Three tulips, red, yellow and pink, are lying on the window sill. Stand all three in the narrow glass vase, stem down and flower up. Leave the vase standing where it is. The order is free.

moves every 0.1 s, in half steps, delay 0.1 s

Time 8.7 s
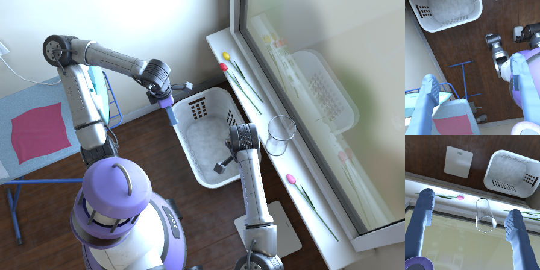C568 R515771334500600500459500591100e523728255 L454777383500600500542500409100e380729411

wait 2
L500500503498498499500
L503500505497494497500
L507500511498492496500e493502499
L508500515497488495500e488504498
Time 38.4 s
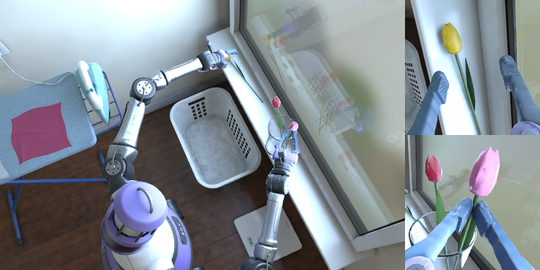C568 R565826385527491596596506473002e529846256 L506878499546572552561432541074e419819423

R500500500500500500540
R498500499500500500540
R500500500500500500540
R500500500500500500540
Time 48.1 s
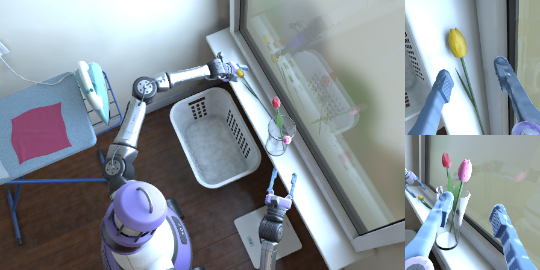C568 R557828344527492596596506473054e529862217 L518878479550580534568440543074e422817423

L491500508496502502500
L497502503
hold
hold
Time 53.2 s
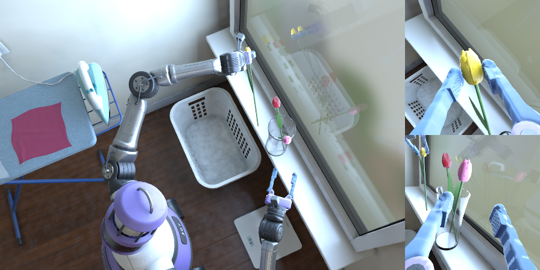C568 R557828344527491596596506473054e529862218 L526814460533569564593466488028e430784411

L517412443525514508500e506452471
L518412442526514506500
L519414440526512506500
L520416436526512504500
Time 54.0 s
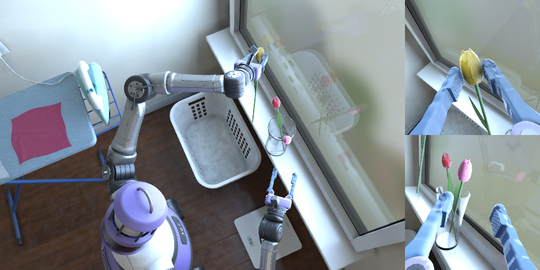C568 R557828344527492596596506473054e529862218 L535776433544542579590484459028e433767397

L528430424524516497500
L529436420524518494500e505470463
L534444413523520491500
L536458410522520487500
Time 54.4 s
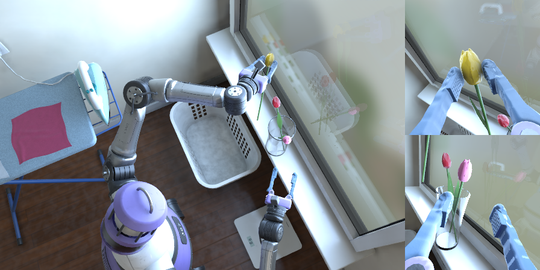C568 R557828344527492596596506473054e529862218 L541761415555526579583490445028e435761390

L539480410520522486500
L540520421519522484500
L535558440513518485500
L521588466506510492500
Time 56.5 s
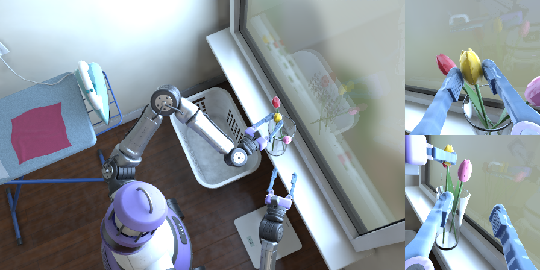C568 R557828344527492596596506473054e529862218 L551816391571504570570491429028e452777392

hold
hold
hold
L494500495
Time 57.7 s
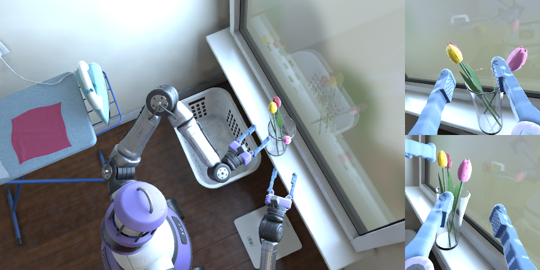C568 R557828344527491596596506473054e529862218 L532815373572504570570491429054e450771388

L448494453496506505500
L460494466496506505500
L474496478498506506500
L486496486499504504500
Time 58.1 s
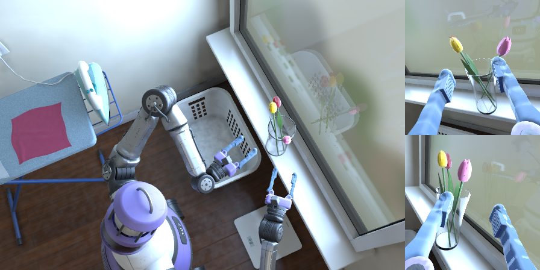C568 R557828344527492596596506473054e529862218 L522814364574508566567491426054e447768388

L494498495499502502500
hold
hold
hold
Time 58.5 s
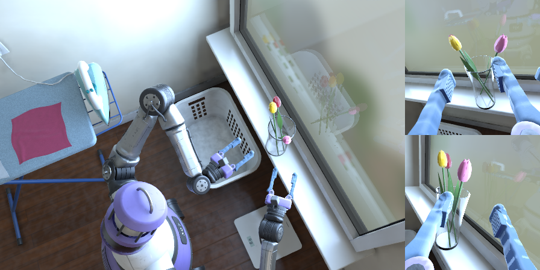C568 R557828344527492596596506473054e529862218 L521814363575510565566492425054e447768388

hold
hold
hold
hold
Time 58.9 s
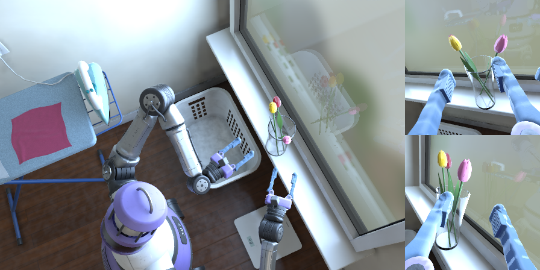C568 R557828344527492596596506473054e529862218 L521814363575510565566492425054e447768388

hold
hold
hold
hold
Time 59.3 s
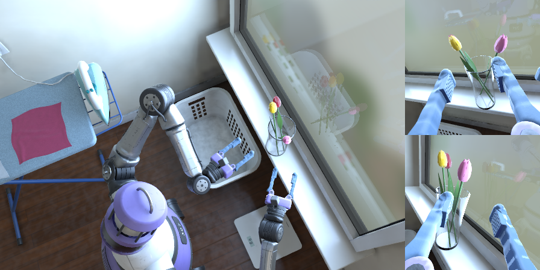C568 R557828344527492596596506473054e529862218 L521814363575510565566492425054e447768388

done
